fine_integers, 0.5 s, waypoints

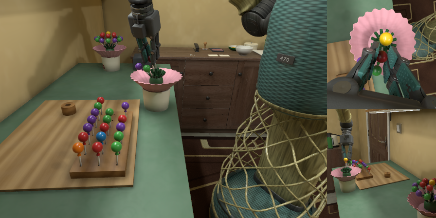R 593 -238 214, -29 -26 -92, -60 80 -3, 19. Camera 917 392 380, -46 -76 -46, -86 51 2
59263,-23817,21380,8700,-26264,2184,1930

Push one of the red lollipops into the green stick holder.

59244,-23843,21368,8707,-26270,2198,2946
